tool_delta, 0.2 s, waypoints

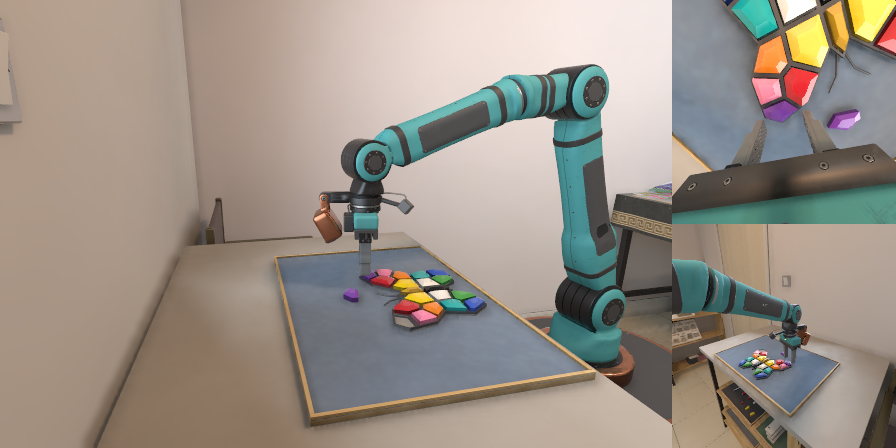R 61 309 820, 0 100 0, -2 0 -100, 51. Camera 355, 0 26 97, 100 0 0

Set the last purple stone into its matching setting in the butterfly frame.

R477553487500500487509
